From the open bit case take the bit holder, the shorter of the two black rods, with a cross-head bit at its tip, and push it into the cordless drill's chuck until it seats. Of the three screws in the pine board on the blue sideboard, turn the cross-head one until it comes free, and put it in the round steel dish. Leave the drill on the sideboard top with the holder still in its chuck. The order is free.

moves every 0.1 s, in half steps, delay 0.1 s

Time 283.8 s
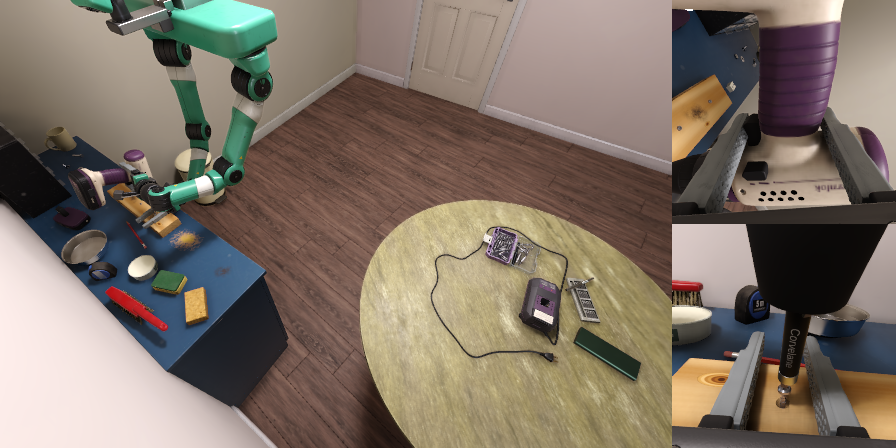C552 R311733436440500420420500560036e356696533 L317683452423514562510406533064e408683454

hold
hold
L502528503498498497500
hold
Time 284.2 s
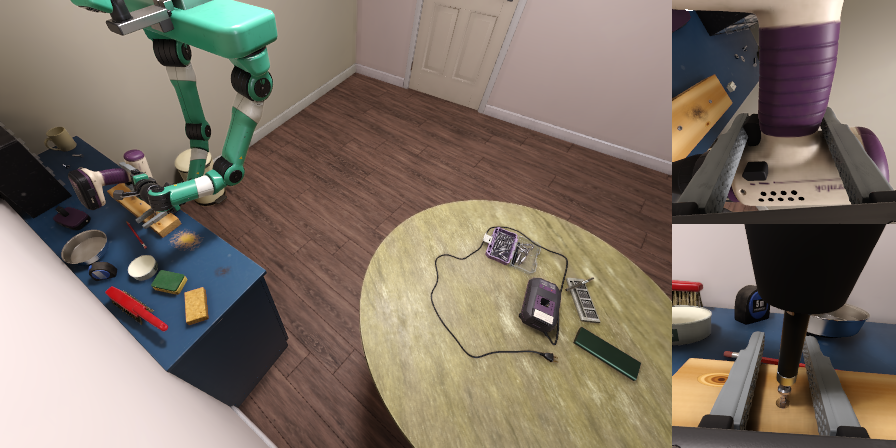C552 R311733436440500420420500560036e356696533 L317683452423514562510406533064e408683454

L504530505499500496500
hold
L503530508498500497500
hold
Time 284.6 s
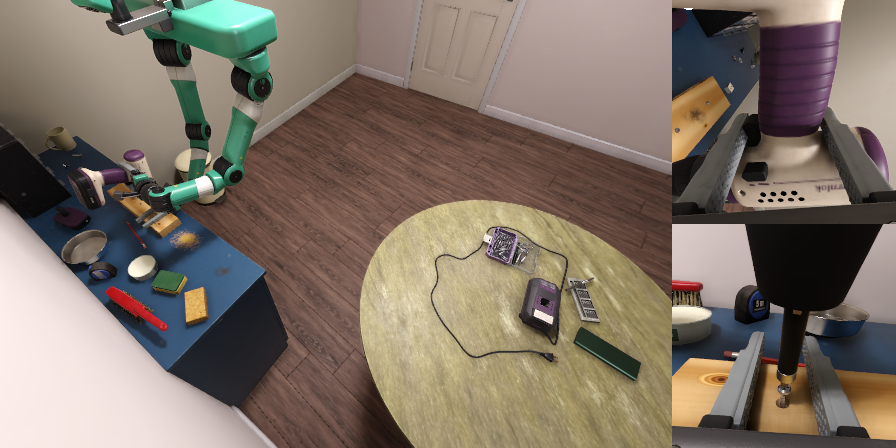C552 R311733436440500420420500560036e356696533 L317683452423513562510406532065e408683454

hold
L505530503
hold
hold
